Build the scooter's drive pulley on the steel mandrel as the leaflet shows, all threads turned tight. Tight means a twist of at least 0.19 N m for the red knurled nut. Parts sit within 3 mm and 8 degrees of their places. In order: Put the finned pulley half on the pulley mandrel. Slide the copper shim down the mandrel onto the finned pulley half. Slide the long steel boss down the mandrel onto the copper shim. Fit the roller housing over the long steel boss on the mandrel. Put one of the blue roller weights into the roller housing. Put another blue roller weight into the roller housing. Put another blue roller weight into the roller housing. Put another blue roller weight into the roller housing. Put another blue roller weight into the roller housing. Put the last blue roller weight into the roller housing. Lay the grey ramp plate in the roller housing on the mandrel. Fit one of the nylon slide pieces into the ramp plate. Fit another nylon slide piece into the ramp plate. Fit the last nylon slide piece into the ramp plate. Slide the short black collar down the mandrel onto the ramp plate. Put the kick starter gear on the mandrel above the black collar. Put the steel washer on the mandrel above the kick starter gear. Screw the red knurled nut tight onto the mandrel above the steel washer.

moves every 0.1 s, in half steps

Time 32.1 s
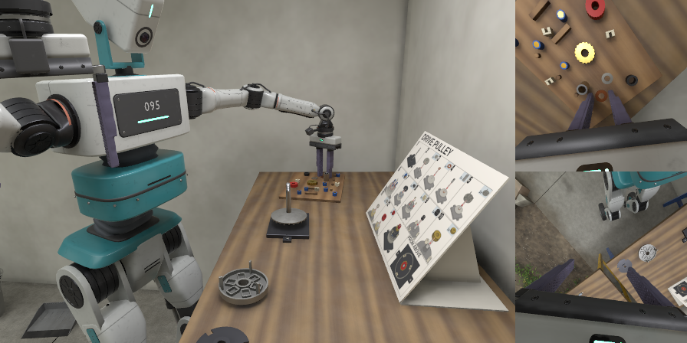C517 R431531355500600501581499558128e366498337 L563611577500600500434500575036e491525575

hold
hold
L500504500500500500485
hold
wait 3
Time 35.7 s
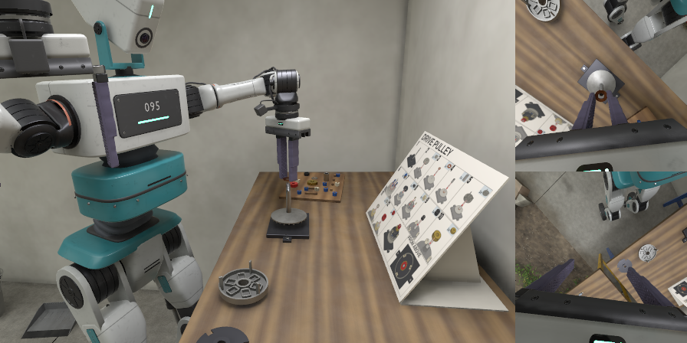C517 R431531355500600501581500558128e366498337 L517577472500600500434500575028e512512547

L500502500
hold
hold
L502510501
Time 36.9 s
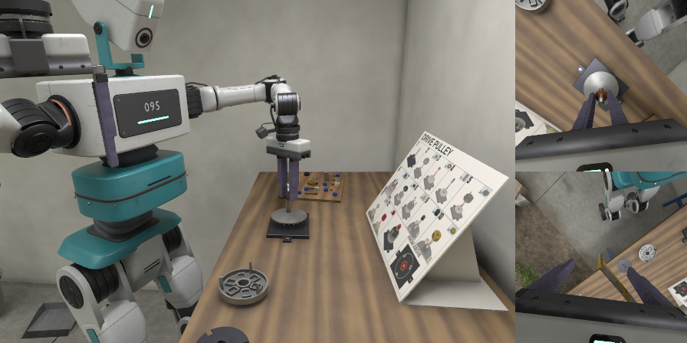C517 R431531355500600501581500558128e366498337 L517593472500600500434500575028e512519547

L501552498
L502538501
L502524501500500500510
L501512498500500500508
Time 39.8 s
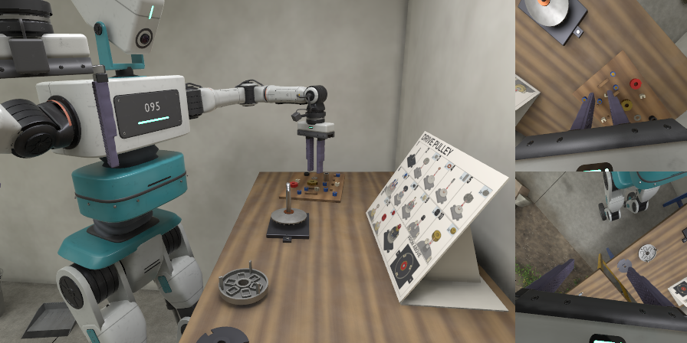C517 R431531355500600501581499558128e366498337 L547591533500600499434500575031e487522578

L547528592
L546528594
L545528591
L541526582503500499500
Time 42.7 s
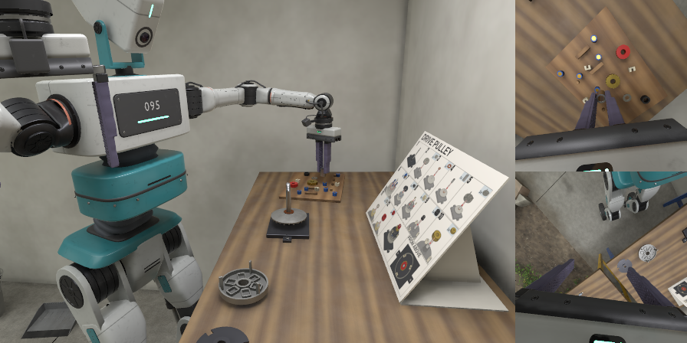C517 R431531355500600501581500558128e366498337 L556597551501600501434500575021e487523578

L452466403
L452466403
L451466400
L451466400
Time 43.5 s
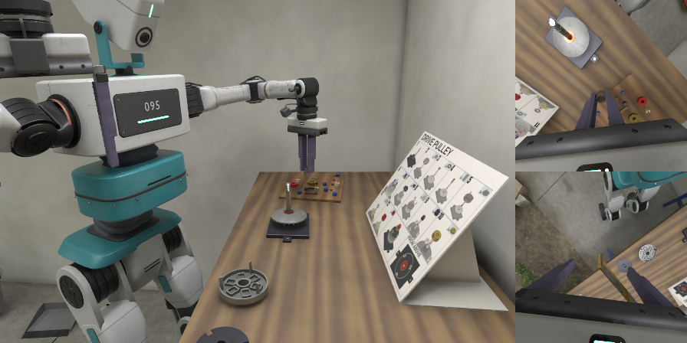C517 R431531355500600501581500558128e366498337 L535582508500600501434500575021e494519572

L452466403
L452466403
L453464401e547472436
L453466403
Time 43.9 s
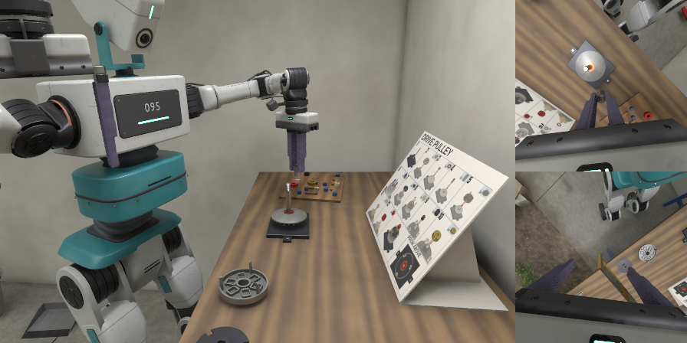C517 R431532355500600501582500558128e366498337 L525575488500600501434500575021e504515560

L456470412
L463478424
L478498452
L490516481
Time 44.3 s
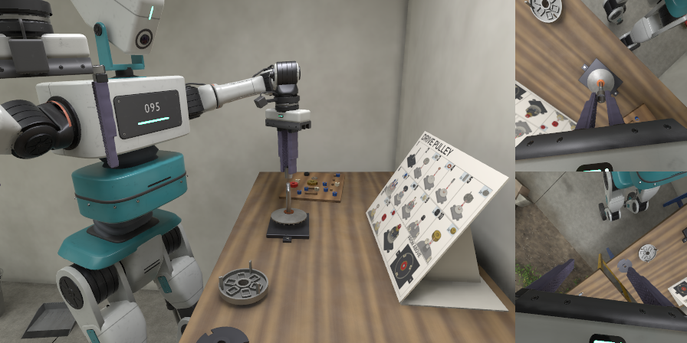C517 R431531355500600501581500558128e366498337 L517572472500600501434500575021e511511547

L497516496
hold
hold
hold
L500510500
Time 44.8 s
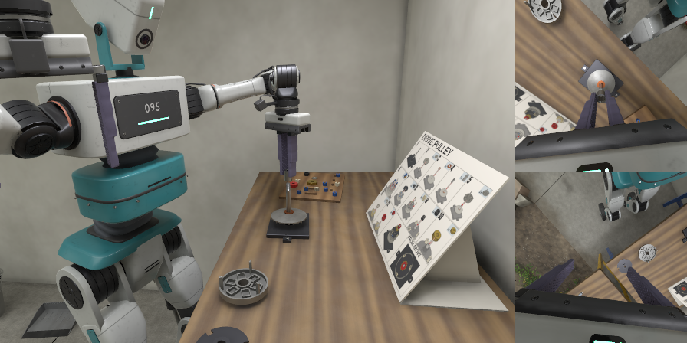C517 R431531355500600501581500558128e366498337 L517573472500600500434500575021e512512547

L500520500
L502526501
L502530501
L500532500
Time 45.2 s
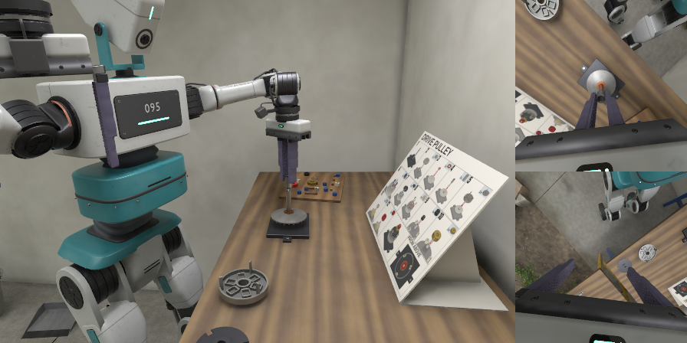C517 R431531355500600501581500558128e366498337 L517578472500600500434500575021e512514547

L500534500
L498544499
L500556500
L500556500e502518501
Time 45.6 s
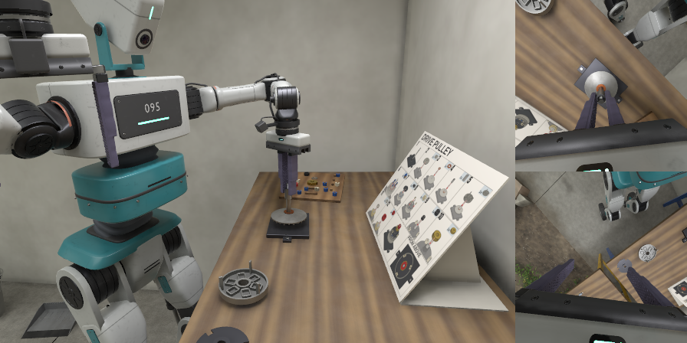C517 R431531355500600501581500558128e366498337 L517589472500600501434500575020e512518547

L500550500e502510496
L500538500e501508498
L500524500500500500510
L500510500500500500508
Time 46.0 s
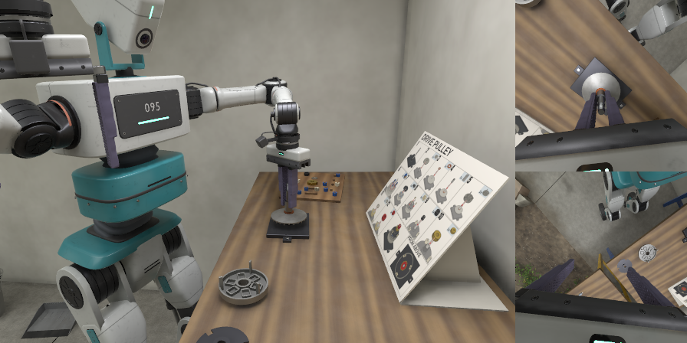C517 R431532355500600501582500558128e366498337 L517597472500600500434500575020e513520546

hold
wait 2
L500500500
hold
hold
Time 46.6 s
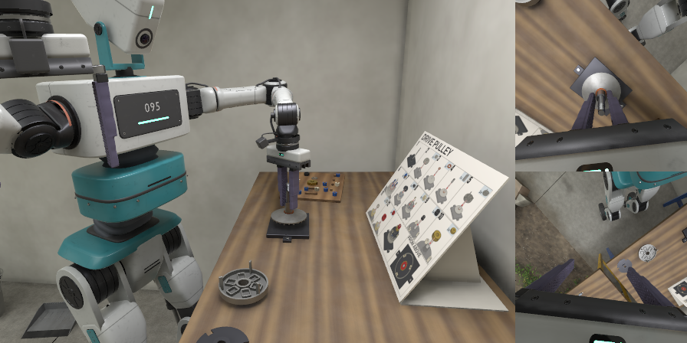C517 R431531355500600501581500558128e366498337 L517597472500600500434500575028e513520546

hold
hold
L500490500
L500474500
L500448500
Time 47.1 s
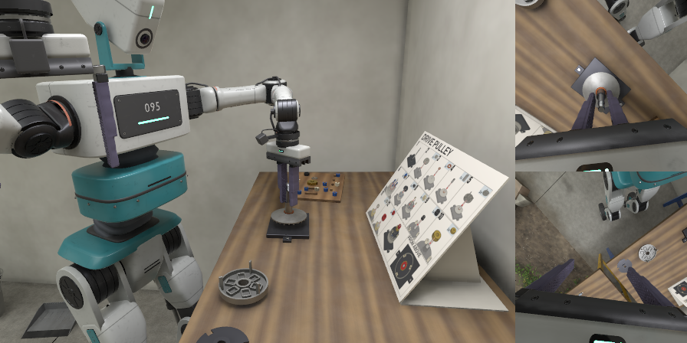C517 R431531355500600501581500558128e366498337 L517595472500600500434500575028e513519546

L501426498
L498410495
L493410483
L479452450
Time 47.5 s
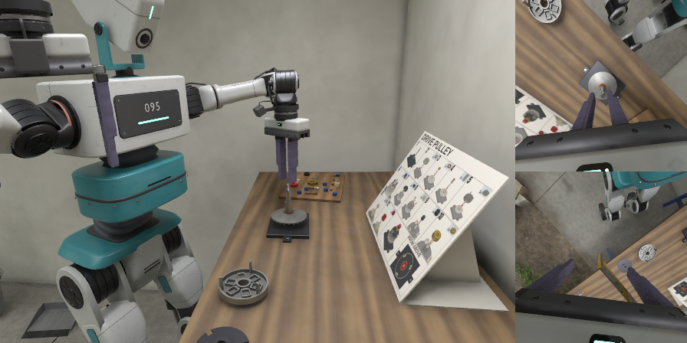C517 R431531355500600501581500558128e366498337 L516575469500600500434500575028e512513545

L466500419500500500540e526484419
L462524404500500500540e527494401
L461530403500500500540e521500396
L460532404499500502540e513506401
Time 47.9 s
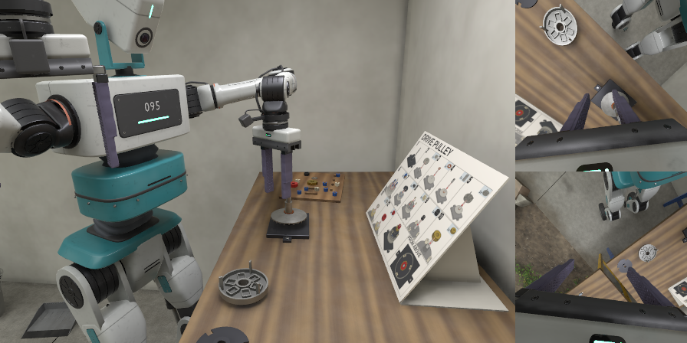C517 R431532355500600501581500558128e366498337 L507580448500600501434499575065e518511525

L461530403497500501540
L461530403498500499540
L460532404498500499540
L461530403498500499539
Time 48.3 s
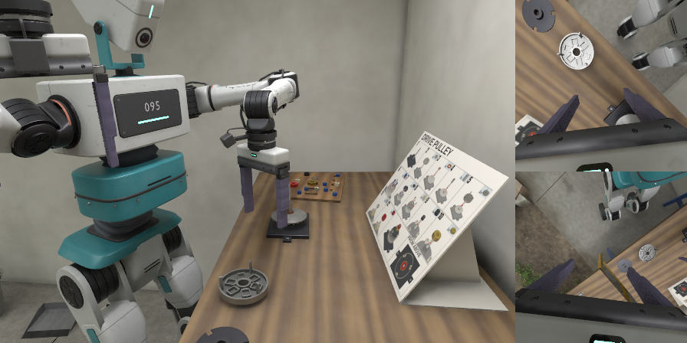C517 R431531355500600501581500558128e366498337 L499587427500600501434499575108e518514502

L461530405
L461530405
L461530405
L466530414
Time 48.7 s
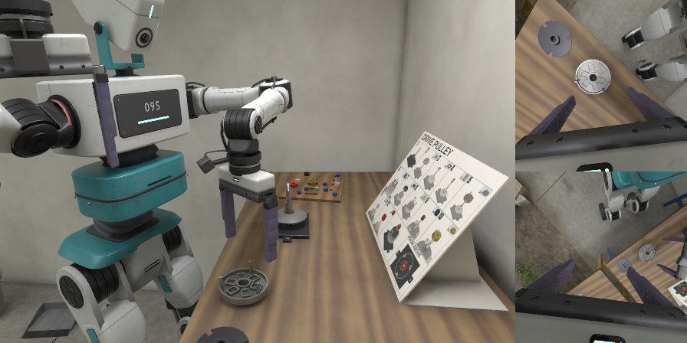C517 R431531355500600500581500558128e366498337 L490593406500600501434499575126e511518480

L473530432
L486526461
L498524487
L503516499
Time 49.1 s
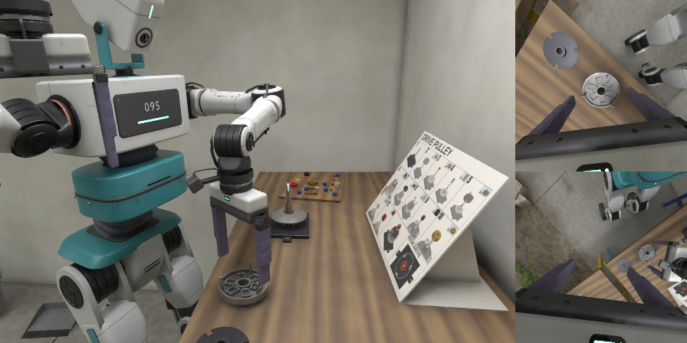C517 R431531355500600501581500558128e366498337 L487599398500600501434500575126e505522470

hold
hold
hold
L500508500
L500520500
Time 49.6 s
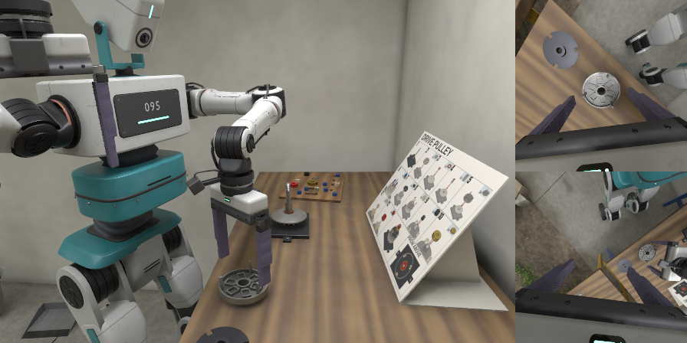C517 R431531355500600501581500558128e366498337 L487600399500600500434500575126e506523471

L498530499
L498534499
L500534500
L500530500
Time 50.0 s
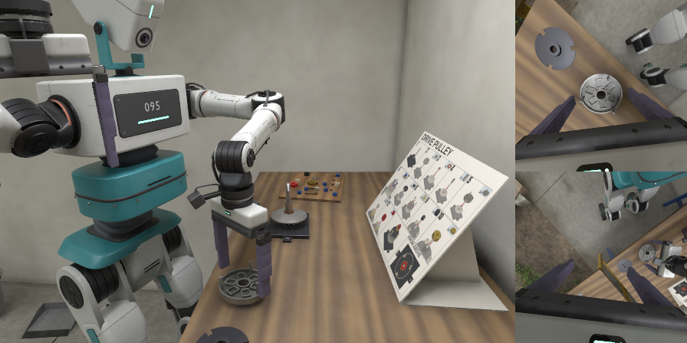C517 R431531355500600501581500558128e366498337 L487607399500600500434500575126e505526470

L500524500
L500520500
L500512500
hold
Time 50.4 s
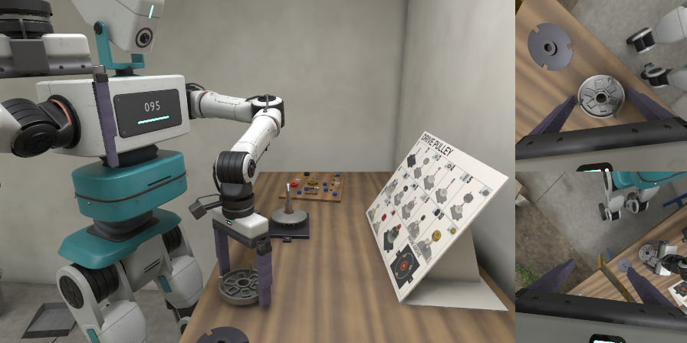C517 R431531355500600501581500558128e366498337 L487612399500600500434500575126e505529470

hold
L500500500500500500466
hold
hold
hold
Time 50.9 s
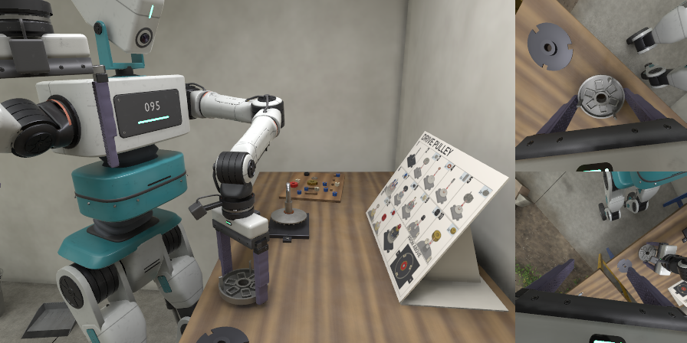C517 R431531355500600501581500558128e366498337 L487612399500600500434500575107e505529470

hold
hold
L500496500
L500488500
L501474503
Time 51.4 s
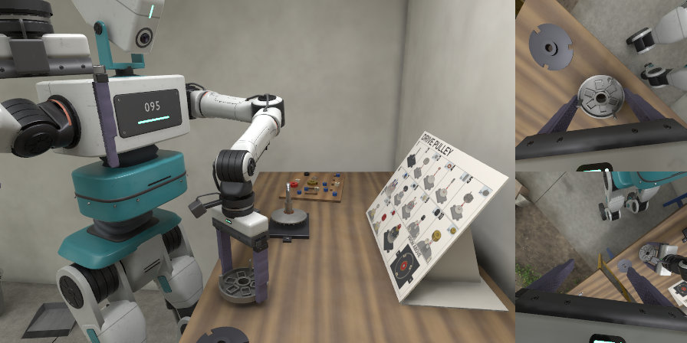C517 R431531355500600501581500558128e366498337 L487610399500600500434500575106e505528470

L504452513500502500500
L512436529500504500500
L523438555500508500500
L533450580502512501500
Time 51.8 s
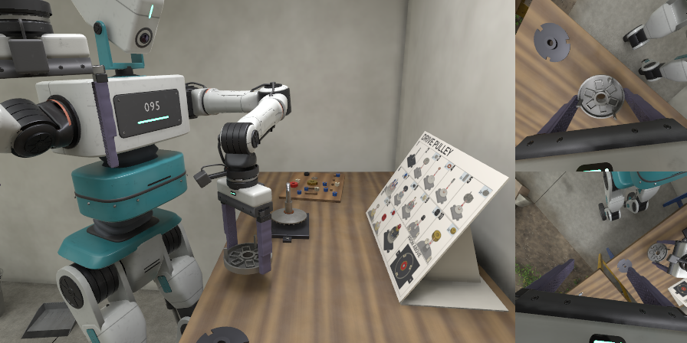C517 R431532355500600501581499558128e366498337 L491598408501600500438501578106e510521477

L538458592501512503500e540468591
Re505502498 L539460595502512501500
L539460595502512501500
L539462595502512501500
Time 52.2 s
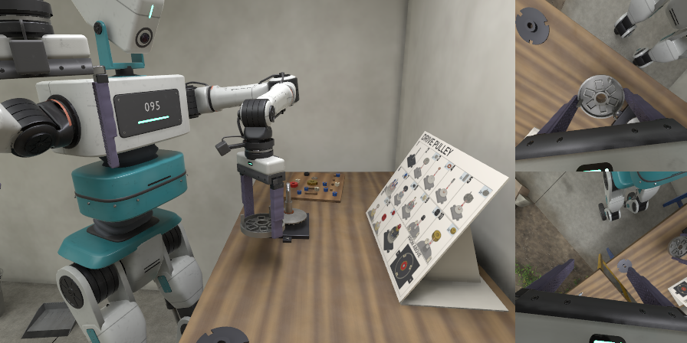C517 R431532355500600501582499558128e367499337 L499589428500600499445500584106e517516499

L540460593502514501500
L539460595503514499500
L540460593503512499500e497480597
L538460592500512500500e488480600
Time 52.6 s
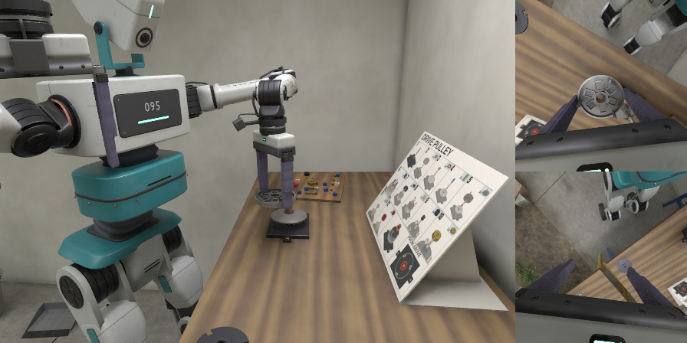C517 R431532355500600501581499558128e367499337 L508580449500600500454501589106e518512521

L539460595502514501500
L538462592502512501500
L533468583502510501500
L529476569500510500500
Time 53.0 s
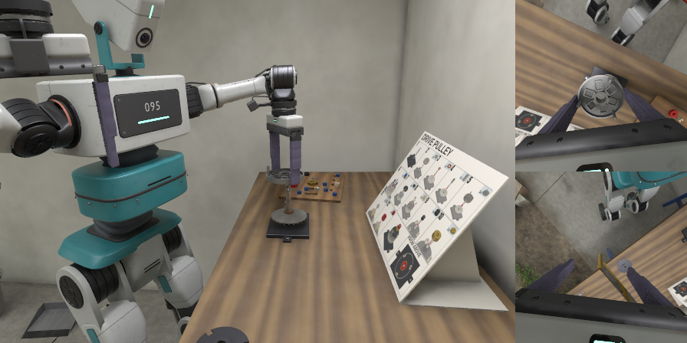C517 R431531355500600501581499558128e367499337 L516573468500600499462500593106e514511542

L519496541
L507514517503502499500
L501514503
L501504498
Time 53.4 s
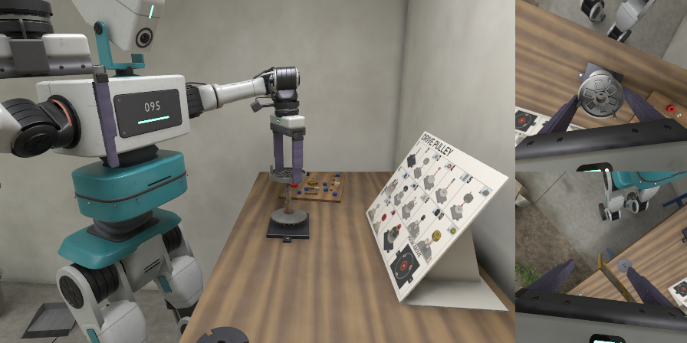C517 R431532355500600501582499558128e367499337 L517574472500600500464500593106e512512547

hold
hold
L500508500
L500518500
L500532500
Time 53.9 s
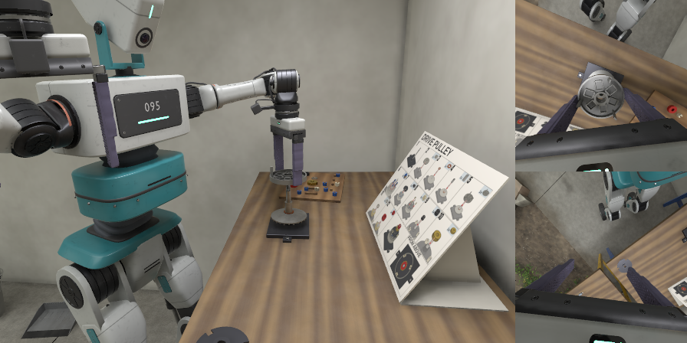C517 R431531355500600501581500558128e367499337 L517576472500600500464500593106e512513547

L500544500
L499550502
L500546500e501510498
L500534500
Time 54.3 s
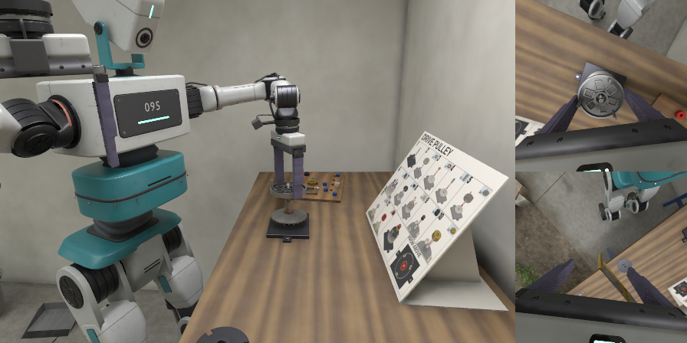C517 R431531355500600501581500558128e367499337 L517586472500600500464500593106e512517547

L500522500
L500510500
hold
hold
hold
